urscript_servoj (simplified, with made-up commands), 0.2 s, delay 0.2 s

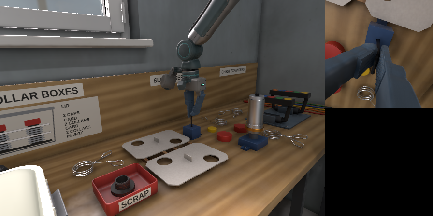R joints 9 58 78 -4 44 103, 678 -117 877, -1 -5 -100, 94 -33 1, 5. Torso joints 262. Camera 360 553 1099, 55 -80 -25, -83 -56 -4
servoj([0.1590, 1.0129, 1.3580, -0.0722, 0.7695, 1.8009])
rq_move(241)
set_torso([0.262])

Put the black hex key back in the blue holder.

servoj([0.1598, 1.0313, 1.3510, -0.0725, 0.7589, 1.8008])
rq_move(196)
